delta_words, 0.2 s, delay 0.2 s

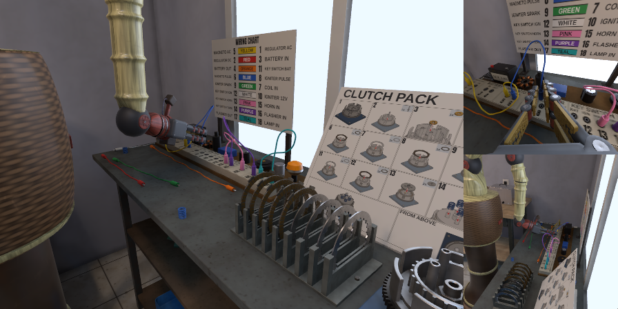R -115 232 918, 48 36 80, 86 0 -52, 11. Camera 330, -1 31 95, 100 3 0

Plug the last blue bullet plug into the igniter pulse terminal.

R left 1 down 2 tipaway 0 close 11
